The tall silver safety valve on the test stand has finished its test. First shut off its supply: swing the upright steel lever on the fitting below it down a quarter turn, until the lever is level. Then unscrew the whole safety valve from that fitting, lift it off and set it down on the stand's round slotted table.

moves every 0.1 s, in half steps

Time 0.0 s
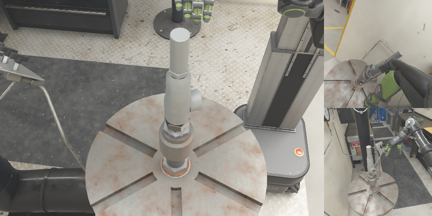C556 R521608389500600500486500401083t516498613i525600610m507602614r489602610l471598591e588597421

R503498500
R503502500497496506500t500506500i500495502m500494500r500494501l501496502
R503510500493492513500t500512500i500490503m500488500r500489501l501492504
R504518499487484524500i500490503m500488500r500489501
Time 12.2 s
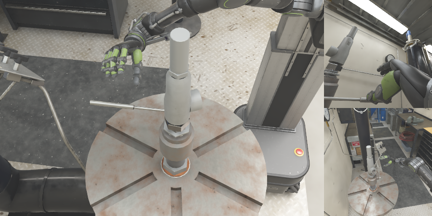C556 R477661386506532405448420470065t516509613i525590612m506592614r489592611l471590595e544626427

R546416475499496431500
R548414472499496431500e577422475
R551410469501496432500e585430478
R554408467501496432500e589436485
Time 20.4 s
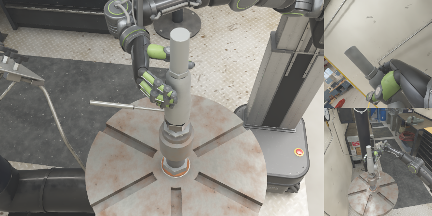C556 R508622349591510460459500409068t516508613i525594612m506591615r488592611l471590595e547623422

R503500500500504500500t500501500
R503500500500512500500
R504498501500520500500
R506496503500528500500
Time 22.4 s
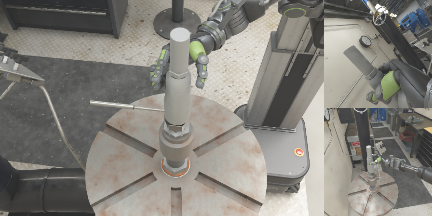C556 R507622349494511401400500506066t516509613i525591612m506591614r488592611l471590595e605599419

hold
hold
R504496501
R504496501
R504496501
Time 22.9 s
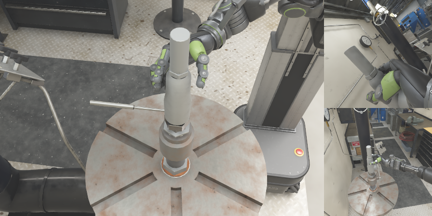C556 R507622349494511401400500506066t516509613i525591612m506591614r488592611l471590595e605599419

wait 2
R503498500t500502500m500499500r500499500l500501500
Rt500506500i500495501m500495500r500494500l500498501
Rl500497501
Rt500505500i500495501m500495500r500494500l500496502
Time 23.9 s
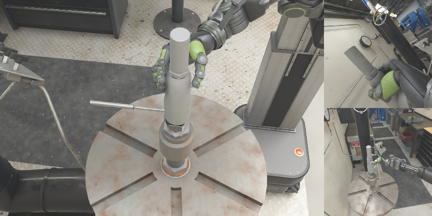C556 R507622349494511401400500506048t516518613i525582613m506582614r488582611l472586596e605599419

Rt500504500m500495500r500501500l500501500
Ri500501500m500498500r500501500l500496501
Rt500504500m500501500l500495501
Rt500499500l500496501
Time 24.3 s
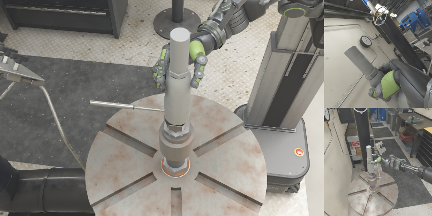C556 R507622349494511401400500506047t516520613i525584613m506582614r489584611l472582597e605599419

Rl500499500
Rl500504499
hold
Rt500505500i500503500m500499500r500499500l500504499
Rt501511498i500499500m500497499r500498500
Rt501517496i500495500m500495499r500497500
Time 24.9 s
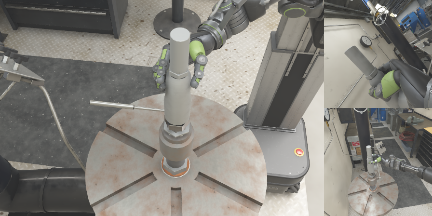C556 R507622349494511401400500506046t516521613i525585613m506582614r489584611l472586596e605599419

Rt501516496
R501498501500494500500i500496501m500494500r500496500l500499500
R500498503500484500500
R499498501500470500500t501514497m500493499
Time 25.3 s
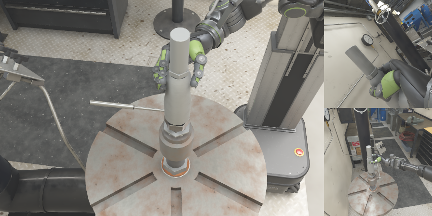C556 R508622348498511401400500502042t516523613i525582614m506581614r489584611l472585596e603598420

R497498500499458501500l500503499
R496496499497446500500m500494499l500504499e411494515
R496496499499436499500l500504499
R496498499501430499500
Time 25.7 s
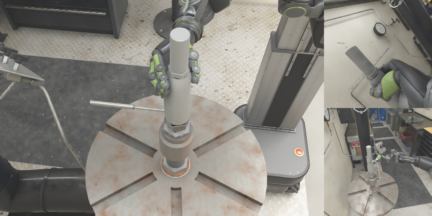C556 R508622348537510408407500463042t515523613i525581614m507580614r489582611l472589595e587596424

R496498499500430500500
R496500499500430500500t503515497m500496500r500497500l500499500
R494500497500432500500
R496500496500434500500l500501500
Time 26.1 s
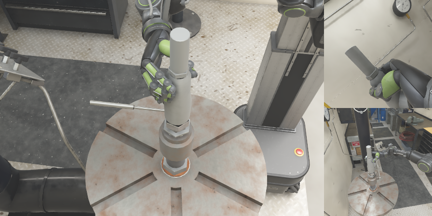C556 R508622348575510434434500425042t516522613i525581614m507579614r489582611l472588595e564604425

R496500496500444500500t503516496l499503499
R497500497500456500500m500497499r500497500l499504499
R499500499500468500500l500502499e439578498
R499500499500482500500
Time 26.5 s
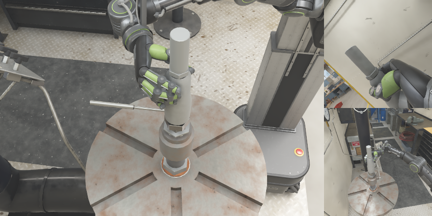C556 R508622349590511458458500409042t516522613i525581614m507579614r489582611l472591594e549620423

R499500501t503516496l500499501
Rl500498501
hold
Rl499500500
R501500501500500500500l500499500
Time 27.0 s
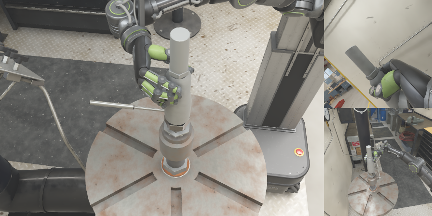C556 R508622349591511459459499409042t517522613i525581614m507579614r489582611l471589595e547622424

hold
Rl500498501
Rl500498501
Rt502512497m499497500r500498500
R499498501t501505499i500499500m500499500r500499500l500501500
R497498500t500499500i500501500m500501500r500501500
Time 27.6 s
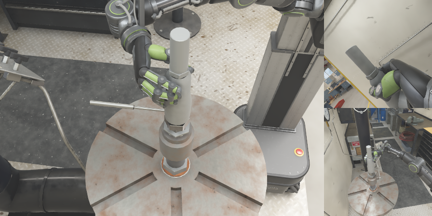C556 R508622349591511459459499409043t517522613i525582614m507580614r489582611l472585596e547622424

Rt500499500r500501500l500502499
Rt500499500i500502500m500502500r500502500l500503499
Rt500499500i500502500m500503500r500503500l500504499
Rt500495500i500505499m500506500r500505500l500506498
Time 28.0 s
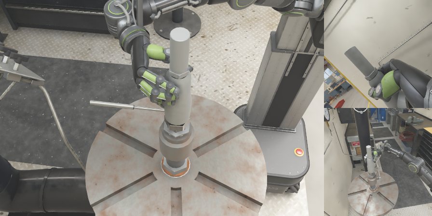C556 R507622349591511459459499409047t517519613i525584614m507582614r489584611l472587596e547623424

Rt500491500i500506499m500507500r500505500l499504498
Ri500504499l499502499
Rt500495500i500503500l500499501
Rt500499500l500498501
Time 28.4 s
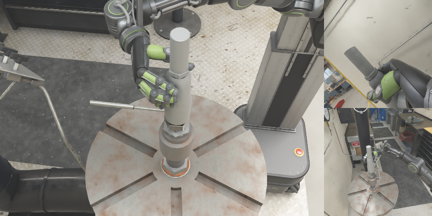C556 R508622349591511459459500409060t517511613i525586613m507588614r489589611l472591594e547623423

hold
R504498501500502500500
R503498500500508500500
R504498501500514500500
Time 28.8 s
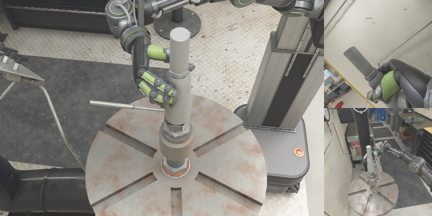C556 R507622348589510456456500410061t517512613i525588613m507589614r489589611l472587596e548621424

R506498503500522500500
R507498504500530500500
R507496504500538500500
R507496504500542500500
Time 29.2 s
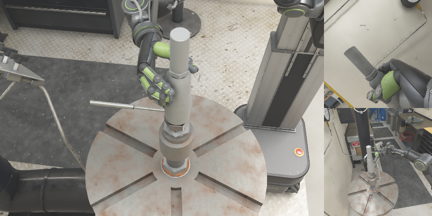C556 R508622348578510438438500422061t517512613i525588613m507589614r489589611l472587596e556609426

R506498503501548501500e579440504
R506500503501556501500e595446491
R508500503501562501500e612458474
R510500504501564499500e618472474
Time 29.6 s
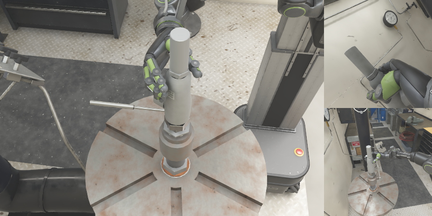C556 R507622348549510413413499451061t517512613i525588613m507589614r489589611l472587596e574598425

R510498502501566499500e616484476
R507498501500564500500
R508500500500558500500
R508502500500550500500
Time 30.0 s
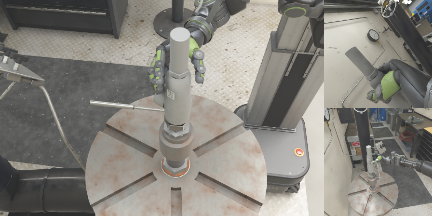C556 R507621349510510401400500490061t517512613i525588613m507589614r489589611l472587596e596596421

R507502499500538500500e562514484
R506502497500528500500
R503500497499516499500e518504499
hold
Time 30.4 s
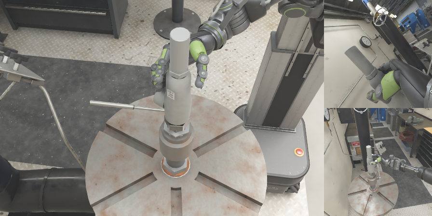C556 R507622349493510401400500507061t517512613i525588613m507589614r489589611l472587596e606599419

hold
hold
hold
Rt500505500i500498500m500495500r500495500l500495502
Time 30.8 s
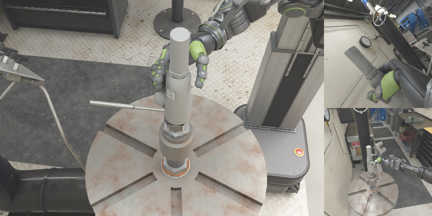C556 R507622349493510401400500507061t517512613i525588613m507589614r489589611l472587596e605598419

hold
Rt500505500m500495500r500495500l500495502
Rt500504500i500501500m500495500r500495500
Rt500504500m500495500r500495500l499500500
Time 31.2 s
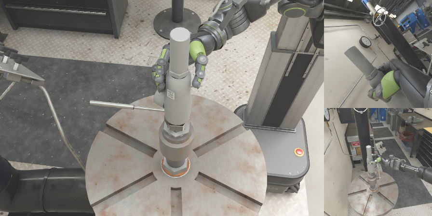C556 R507622349493510401400500507052t517517613i525586613m507583614r489583611l472581598e605598419

Rt500504500m500495500r500495500l500501500
Rt500504500i500504499m500498500r499500500l500502500
Rt499500500m499500500l500502499
Rt500506499i500500501m500498500r500499500l500499500
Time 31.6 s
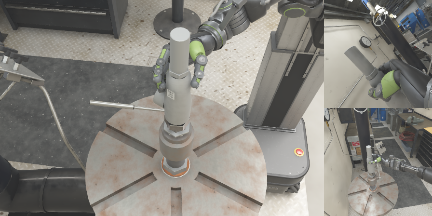C556 R507622348493510401400500507050t516519613i525590612m506581614r488583611l472582597e605598419

Rt501512498i500495501m500496500l500499500
Rt501517496i500491501m500494499
Rr500497500
R503498500500496500500t501518496i500495501m500491499l499498501
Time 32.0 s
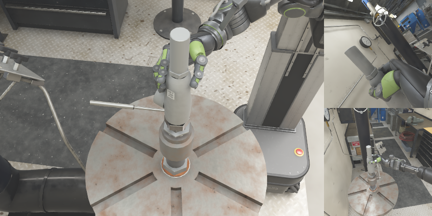C556 R507622348493510401400500507044t516521613i525583614m507580614r489583611l473581598e605599419

R503498500500486500500
R501498501500472500500r500497500
R500498500500458500500i500498500l500498500e426480530
R497496500499446499500e415492516
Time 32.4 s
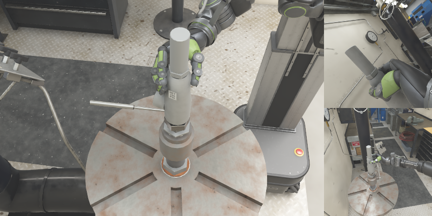C556 R508622348514511402401499486042t516522613i525581614m507580615r489582611l472581598e597596423

R497496497499438499500l500499500
R497498497500434500500t502518496l500503499e391516506
R496498499500430500500i500499500
R496498496500430500500
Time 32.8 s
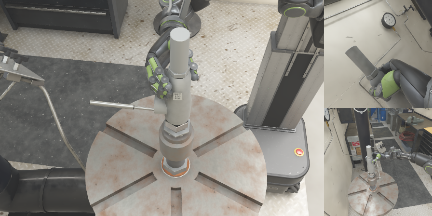C556 R508622348555511417417500444042t516522613i525581614m507579615r489582611l472583597e577598425

R494498494500430500500r500496500l500504499
R494498494500434500500l500504499
R496500496501442499500m499494499
R494500497499452499500r500497500
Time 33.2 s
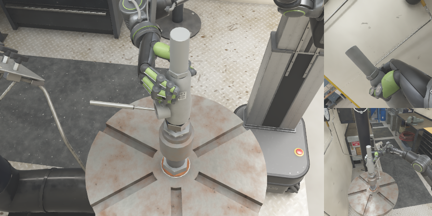C556 R508622348585511448448500415041t516522613i525581614m507578615r489581611l472588596e556612423

R496500499499466499500t503518496l500499500e434582501
R497500500500482500500
R497500500500494500500l499500500
R497500500l499504499
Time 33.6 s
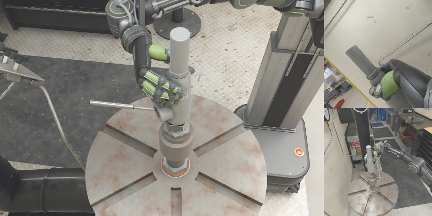C556 R509622349591511459459500409041t516523613i525581614m506578615r489581611l472587596e547622423

hold
hold
R500500500500500500500
hold
hold
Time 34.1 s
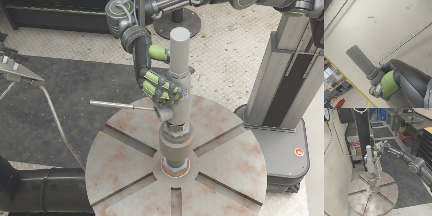C556 R509622349591511460460499409041t516523613i525582614m506579615r489581611l471590595e547623423

hold
R499500501t502511497m500496499r500498500
R497500500t500503500i500499500m500499500r500499500
R497498500501502499500t500499500i500501500m500501500r500501500l500501500
R497498500t500499500i500502500m500501500r500502500l500501499
Rt500499500i500503500m500502500l500502499
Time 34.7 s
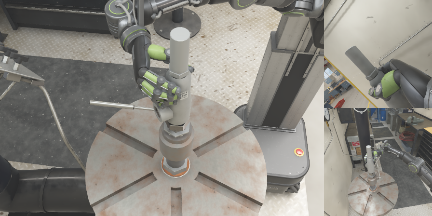C556 R508622349591511459459500409045t516520614i525583614m507580615r489583611l471590595e547623423

R500498500t500498500i500503500m500503500r500503500l500503499
Rt500492500i500507499m500508500r500506500l499506497
Rt500490499i500507499m500508500
Rt500492499i500505499l500503499
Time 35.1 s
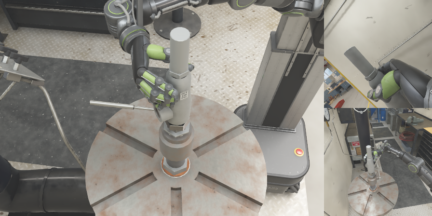C556 R507622349591511459459500409057t516514614i525589613m507587615r489588611l471594593e547623423

Rt500497500i500501500r500501500l501500500
R504498501500502500500i500499500l501498501
R503498500500508500500t500501500i500498500l500497502
R504498501500516500500l500497502
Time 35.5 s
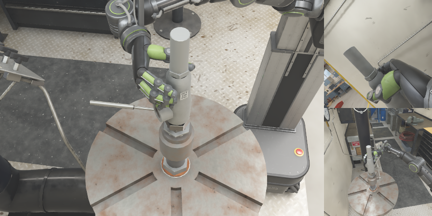C556 R507622348589510456456500410061t516511613i525589613m507589615r489589611l471593593e548621424

R506498503500526500500l500496502
R507498504500532500500l500496502
R507498507500538500500l500497501
R506498506500544500500
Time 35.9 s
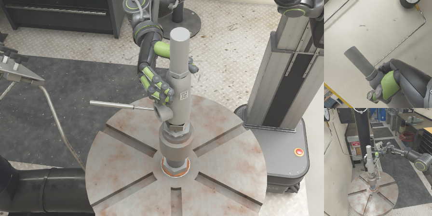C556 R508622348577510437437500422061t516512613i525588612m507589615r489589611l472588595e557609426

R507498504501552501500e583440505
R507498504501556501500e592444505
R508498503500562500500e595452508
R508498503500564500500
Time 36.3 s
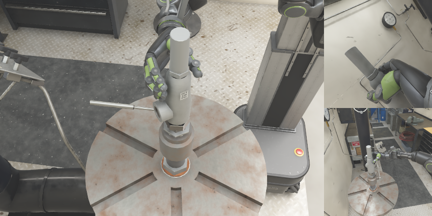C556 R507621348547510412412500453061t516512613i525588612m507589615r489589611l472588595e574597428

R508500503500564500500
R508500503501560499500
R508502500501554499500
R509502497501546499500
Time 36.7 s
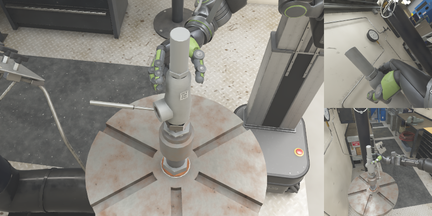C556 R507621349513510401401500487061t516512613i525588612m507589615r489589611l472588595e594594427

R506502497500536500500
R506500497500524500500
R504498499500512500500
hold
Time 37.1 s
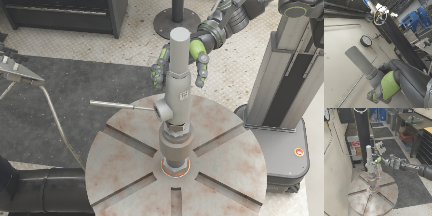C556 R508622349495511401400500505061t516512613i525588612m507589615r489589611l472588595e603596422

hold
Rt500501500i500506499r500499500l500504499
R503498500t500505500i500502500m500496500r500495500l500501500
hold
Rt500505500m500496499r500495500
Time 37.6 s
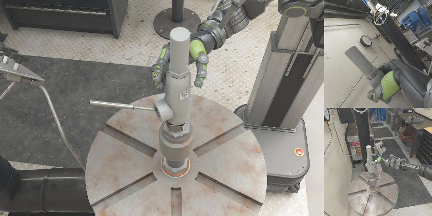C556 R508622349495511401400500505058t516515613i525592612m507587615r489585611l472590595e603596422

Rt500504500i500498500m500495499r500495500l500497501
Rt500504500i500497501m500495500r500495500l500496501
Rm500495500r500501500l500497501
Rt500503500i500501500m500495500r500501500l500500501
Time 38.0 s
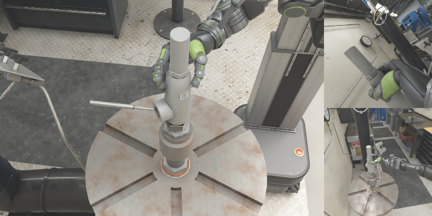C556 R507622349495511401400500505050t516519613i525589613m507582614r489583611l472586596e603596422

Rt500503500i500498500m500501500l500501500
Rt500498500m500501500l500499501
Rt500498500l500496501
Ri500501500
hold
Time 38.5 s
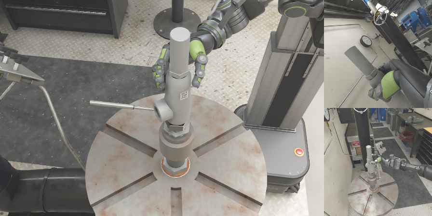C556 R507622349495511401400500505052t516518613i525588613m507583614r489584611l472583597e603596422

hold
Ri500499500l500501500
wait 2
Rl500497501
Ri500501500l500496501
Rl500496501
Rt500501500i500505499l500501500
